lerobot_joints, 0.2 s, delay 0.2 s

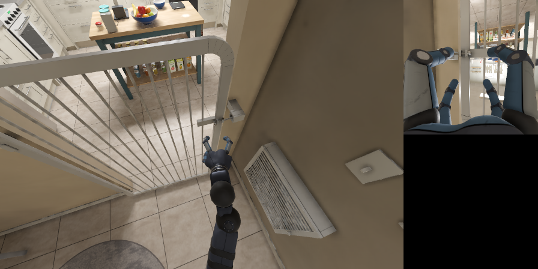R joints 15 13 109 -25 -61 -30, 561 -63 427, 87 -1 -50, 36 70 61, 88, tips 0 -52 146, 52 0 147, 0 51 146, -52 0 147. Torso joints 470. Base. Head 0 58. Camera 269 0 994, 53 0 -85, 0 -100 0
{"j1.pos": 15.0, "j2.pos": 12.8, "j3.pos": 109.5, "j4.pos": -25.3, "j5.pos": -60.7, "j6.pos": -29.8, "grip.pos": 58, "thumb_x.pos": 0.0, "thumb_y.pos": -52.2, "thumb_z.pos": 146.5, "index_x.pos": 51.5, "index_y.pos": -0.3, "index_z.pos": 146.6, "middle_x.pos": 0.1, "middle_y.pos": 51.4, "middle_z.pos": 146.4, "ring_x.pos": -51.7, "ring_y.pos": -0.3, "ring_z.pos": 146.7, "t1.pos": 469.8, "forward.pos": 0.0, "left.pos": 0.0, "turn_left.pos": 0.0, "pan.pos": 0.1, "tilt.pos": 58.1}

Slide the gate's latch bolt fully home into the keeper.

{"j1.pos": 15.0, "j2.pos": 12.9, "j3.pos": 109.4, "j4.pos": -25.5, "j5.pos": -60.6, "j6.pos": -29.6, "grip.pos": 81, "thumb_x.pos": 0.0, "thumb_y.pos": -70.3, "thumb_z.pos": 146.5, "index_x.pos": 70.3, "index_y.pos": -0.3, "index_z.pos": 146.7, "middle_x.pos": 0.1, "middle_y.pos": 70.5, "middle_z.pos": 146.5, "ring_x.pos": -69.9, "ring_y.pos": -0.3, "ring_z.pos": 146.8, "t1.pos": 469.8, "forward.pos": 0.0, "left.pos": 0.0, "turn_left.pos": 0.0, "pan.pos": 0.0, "tilt.pos": 58.1}
